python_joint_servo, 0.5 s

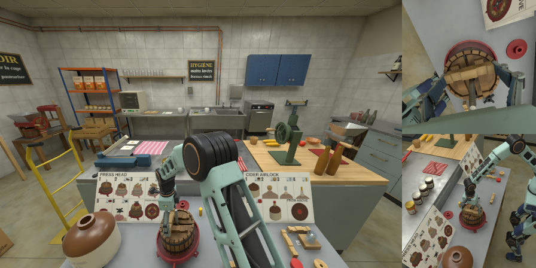R joints -26 40 9 95 -7 46 -51, 473 285 171, -1 0 -100, 100 -2 -1, 119. Torso joints 403. Base. Camera 13 135 817, 93 0 -37, 0 -100 0
arm.servo_j([-0.457, 0.698, 0.154, 1.661, -0.130, 0.800, -0.886])
arm.gripper.move(0.119)
torso.move(0.403)
base.move(0.000, 0.000, 0.000)

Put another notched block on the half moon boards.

arm.servo_j([-0.457, 0.699, 0.154, 1.663, -0.130, 0.797, -0.885])
arm.gripper.move(0.133)
